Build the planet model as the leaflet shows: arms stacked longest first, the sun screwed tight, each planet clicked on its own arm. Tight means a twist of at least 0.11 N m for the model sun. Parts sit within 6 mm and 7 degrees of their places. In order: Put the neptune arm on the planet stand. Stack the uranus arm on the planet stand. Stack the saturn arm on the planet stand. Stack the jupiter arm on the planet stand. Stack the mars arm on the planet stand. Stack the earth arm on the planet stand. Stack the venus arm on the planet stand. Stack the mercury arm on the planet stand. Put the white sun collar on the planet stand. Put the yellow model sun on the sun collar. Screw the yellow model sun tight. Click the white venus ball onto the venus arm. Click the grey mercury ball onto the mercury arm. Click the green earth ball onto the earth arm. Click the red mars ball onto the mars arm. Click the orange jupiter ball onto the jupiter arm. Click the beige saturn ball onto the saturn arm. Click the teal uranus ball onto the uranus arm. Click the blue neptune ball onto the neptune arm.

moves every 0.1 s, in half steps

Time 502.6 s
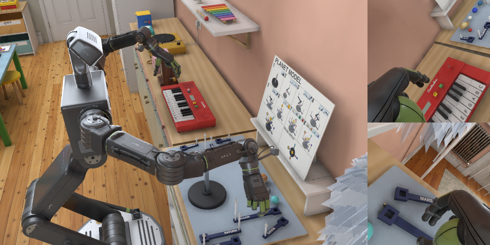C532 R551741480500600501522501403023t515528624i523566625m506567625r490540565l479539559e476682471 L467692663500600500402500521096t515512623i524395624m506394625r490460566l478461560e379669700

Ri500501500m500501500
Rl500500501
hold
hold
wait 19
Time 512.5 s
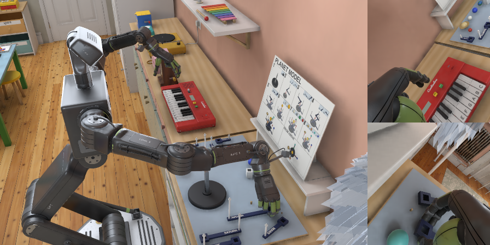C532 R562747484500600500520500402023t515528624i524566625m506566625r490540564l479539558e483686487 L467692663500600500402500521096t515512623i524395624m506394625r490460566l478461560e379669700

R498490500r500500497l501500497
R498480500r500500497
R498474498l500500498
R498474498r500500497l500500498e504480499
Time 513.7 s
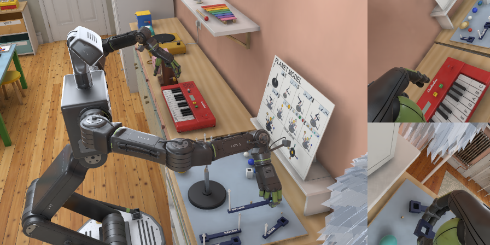C532 R562735484500600500522500402022t515528624i523566625m507566625r490541557l478541551e483680484 L467692663500600500402500521096t515512623i524395624m506394625r490460566l478461560e379669700

R487392505500452502500r499501499
R469390512500438502500e456452421
R449400520500432502500e446456417
R428422532500432502500
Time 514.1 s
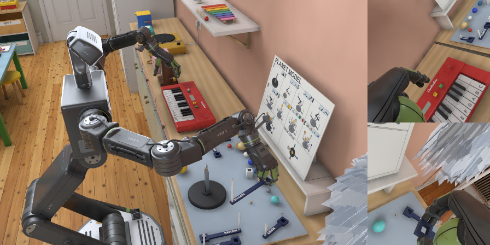C532 R554711488499600499565500424022t515528624i523566625m507566625r490542556l478541551e474670468 L466692663500600500402500521096t515512623i524395624m506394625r490460566l478461560e379669700

R410444540498432502500
R400466546498430500500
R396486547500430502500
R392496546500430502500
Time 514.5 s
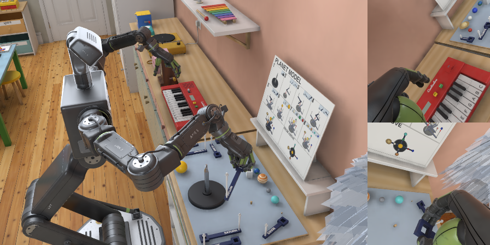C532 R532704497501600497594498466022t515528624i523566625m507566625r490542556l478541551e460669452 L467692663500600500402500521096t515512623i524395624m506394625r490460566l478461560e379669700

R391500548500432502500
R398502546500436502500
R407504541499440504500
R425508535500452502500
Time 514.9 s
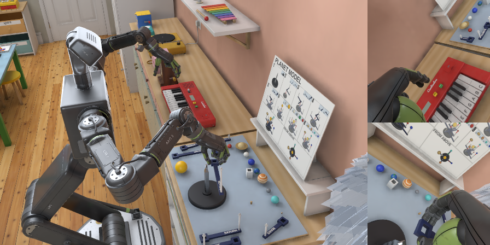C532 R511705506502600496599498511022t515528624i523566625m507566625r490542556l478541551e445671443 L466691663500600500402500521096t515512623i524395624m506394625r490460566l478461560e379669700

R445512527502466502500
R470508514502480502500
R491502504
hold
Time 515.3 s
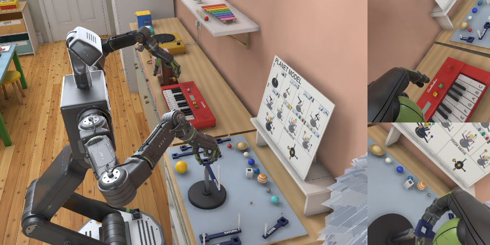C532 R506706508502600496597499524022t515529624i523566625m507566625r490542556l478541551e440672441 L466691663500600500402500521096t515512623i524395624m506394625r490460566l478461560e379669700

hold
hold
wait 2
R502500500
hold
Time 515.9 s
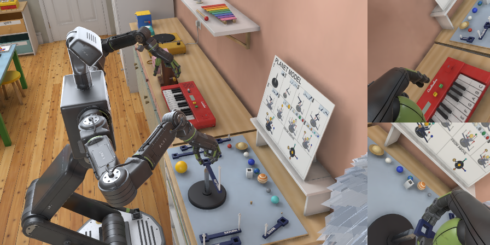C532 R506707509502600497597499523022t515529624i523566625m507566625r490542556l478541551e440672441 L466691663500600500402500521096t515512623i524395624m506394625r490460566l478461560e379669700

hold
hold
R500502500
R500510502500502500500
R498522502
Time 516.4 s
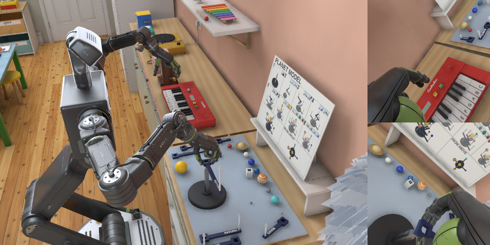C532 R506708509502600497597499523022t515529624i523566625m507566625r490542556l478541551e441672441 L466691663500600500402500521096t515512623i524395624m506394625r490460566l478461560e379669700

R498530500
R500532498502500498500
R500530498
R500526500i499489497r500501500
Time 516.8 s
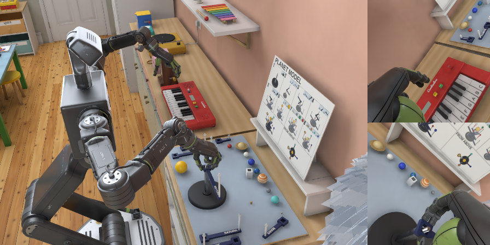C532 R506715509502600498597498523022t515529624i523566625m507566625r490542556l478541551e439673440 L466691663500600500402500521096t515512623i524395624m506394625r490460566l478461560e379669700

R498522502
R500516500
R500512500
hold
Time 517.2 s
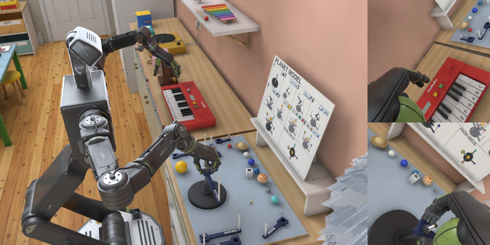C532 R506719509502600498597498522022t515528624i524566625m507566625r490543556l478541551e439673440 L466691663500600500402500521096t515512623i524395624m506394625r490460566l478461560e379669700

hold
hold
R500504500506500501500
R500510498512500501500
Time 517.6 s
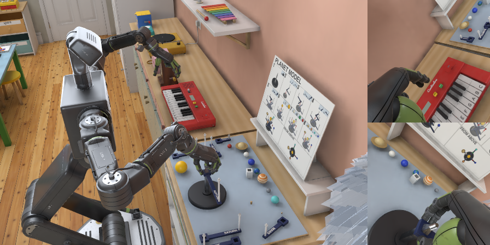C532 R506720509502600501597498522022t515528624i524566625m507565625r490543556l478541551e438674440 L466691663500600500402500521096t515512623i524395624m506394625r490460566l478461560e379669700

R499516496522498501500
R499522494531498500500
R499526494534498503500
R499526496534498505500
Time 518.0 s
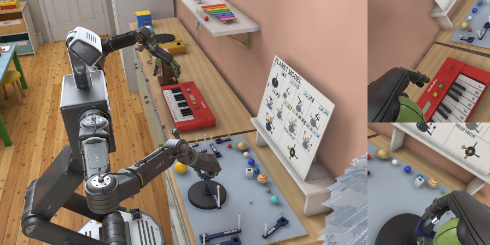C532 R506723508501598519597495523022t515528624i524566625m507565625r490543556l478541551e430673437 L466691662500600500402500521096t515512623i524395624m506394625r490460566l478461560e379669700

R499528496533498507500
R501532496531498507500
R500542498520500504500
R500548500508500502500
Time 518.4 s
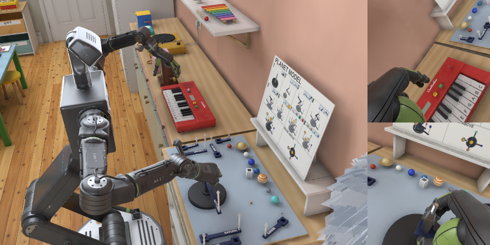C532 R506730508497592539597493522022t516528624i524566625m507565624r490543556l478541551e426673436 L466691662500600500402500521096t515512623i524395624m506394625r490460566l478461560e379669700

R500550502
R500548502
R500542502
R500534502
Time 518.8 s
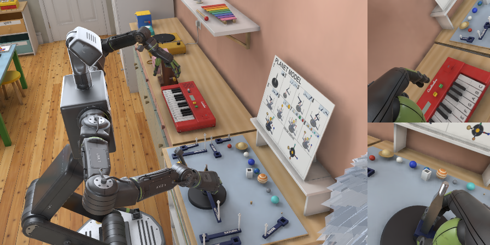C532 R506739508497592540597493523022t516528624i524566625m507565624r490543556l478541551e429674437 L466691662500600500402500521096t515512623i524395624m506394625r490460566l478461560e379669700

R500522502
R500514502
R500510502
hold
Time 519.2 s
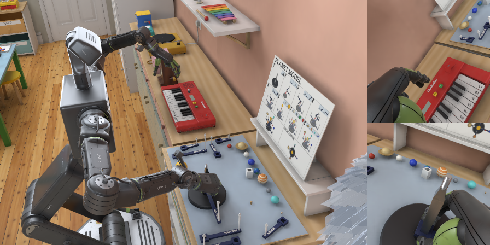C532 R506741508497592540597493522022t516528624i524566625m507565624r490543556l478541551e429675437 L466691663500600500402500521096t515512623i524395624m506394625r490460566l478461560e379669700

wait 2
Rt501513496i500494498m499493498
Rt500499500i500499500m500499500
Rt500498500i500502500m500502500
R500506500500500502500t500496500i500504500m500504500
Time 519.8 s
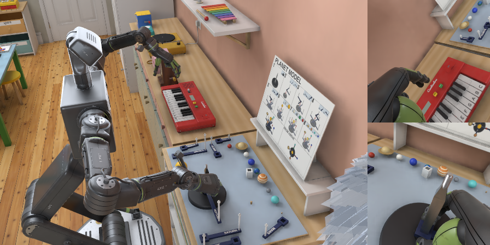C532 R506742508497592540597494523026t516526625i524567625m507566624r490543556l478541551e430675437 L466692663500600500402500521096t515512623i524395624m506394625r490460566l478461560e379669700

Rt500491500i500510500m500510500r500499502l500499501
Rt499490500m500511501r500500504l501497503
Ri500505500m500506501r500499504l501498505
Rt500498500r500498507
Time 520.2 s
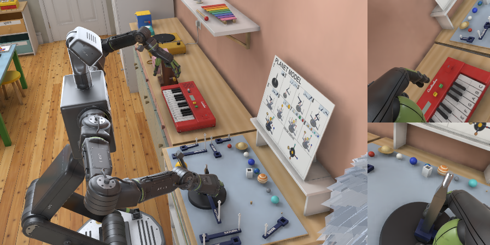C532 R506742508496592540597494522045t515517624i524576625m507576625r490542560l479539555e430675437 L466691663500600500402500521096t515512623i524395624m506394625r490460566l478461560e379669700

Rt500501500
Rr500499504l500501503
R498480502r500500502l500500504
R498448502l500500502
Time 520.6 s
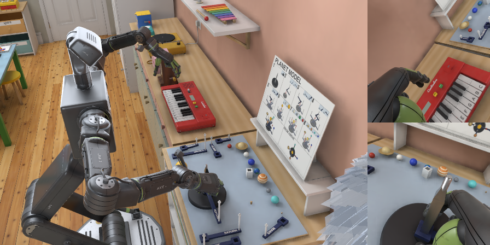C532 R506741508496592540597494522043t515518624i524576625m507576625r490540565l478540558e429675437 L466691663500600500402500521096t515512623i524395624m506394625r490460566l478461560e379669700

R500414500r500500501l500500501
R500392500l501500501
R496386509498490500500
R488390528492470498500
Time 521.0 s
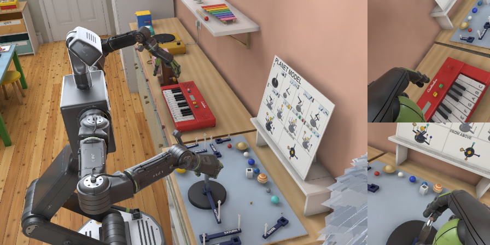C532 R505717509495592538596494528043t515518624i524576625m507576625r490540566l479539560e425673436 L466691662500600500402500521096t515512623i524395624m506394625r490460566l478461560e379669700

R478418557488452497500
R465462585486440497500
R455490603485436495500e579498525 Le500500498
R450498610486434491500e585494535
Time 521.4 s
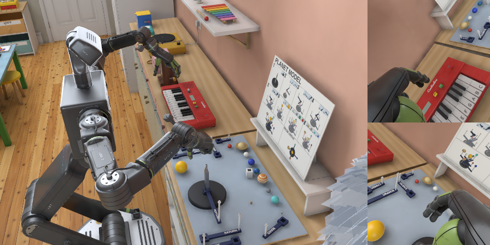C532 R497709527485596523574496567043t515518624i524576625m507576625r490540566l479539560e438673440 L466691662500600500402500521096t515512623i524395624m506394625r490460566l478461560e379669700

R450498608486434489500e587490541
R448500608488434489500e593492551
R448498608490434488500e595490561
R449500606493436486500e592490569
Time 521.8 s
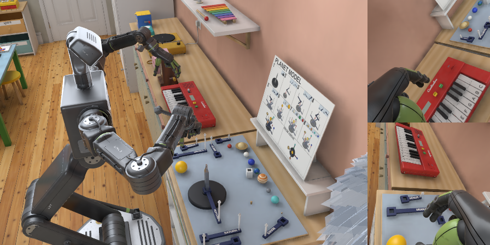C532 R486710550487599507533498595043t515518625i524576625m507576625r490540566l479539560e458671451 L466692663500600500402500521096t515512623i524395624m506394625r490460566l478461560e379669700

R447500605493436484500
R447500605496436483500
R455526586499442485500
R470570555501452488500
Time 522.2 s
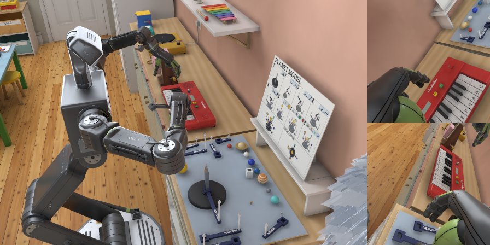C532 R476714570497600500488500599043t515518624i524576625m507576625r490540566l479539560e476670470 L467692663500600500402500521096t515512623i524395624m506394625r490460566l478461560e379669700

R485598523502468492500e518546528
R495600505e504544509
R498586498e498538500
R498570498
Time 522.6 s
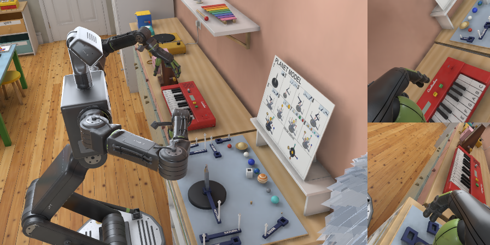C532 R475734572499600500478500598043t515518624i524576625m507576625r490540566l479539560e478679474 L467691663500600500402500521096t515512623i524395624m506394625r490460566l478461560e380669700

R498546498
R498522498
hold
hold
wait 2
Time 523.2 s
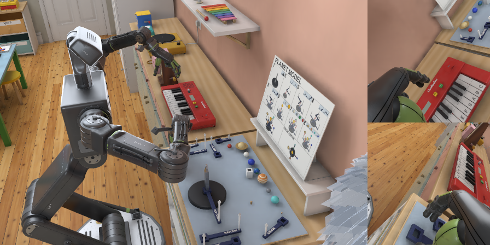C532 R475739572500600500479500598043t515518625i524576625m507576625r490540566l479539560e478683474 L466692663500600500402500521096t515512623i524395624m506394625r490460566l478461560e379669700

hold
R498496498
R499496496
hold
R498498498
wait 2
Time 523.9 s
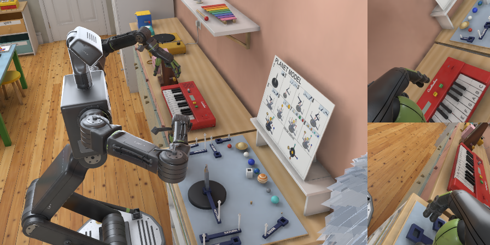C532 R475739571500600500479500598043t515518625i524576625m507576625r490540566l479539560e478683474 L467692663500600500402500521096t515512623i524395624m506394625r490460566l478461560e379669700

R498504500
R498512498
R498522498
R498528498
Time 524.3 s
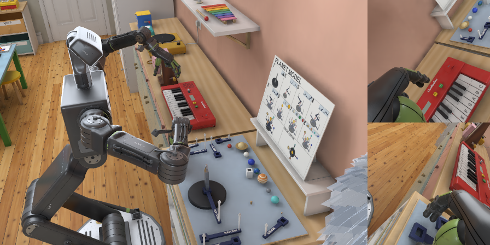C532 R475742572500600500479500598043t515518625i524576625m507576625r490540566l479539560e478684474 L466692663500600500402500521096t515512623i524395624m506394625r490460566l478461560e379669700

R498528498
R498524498
R498514498
R498506500
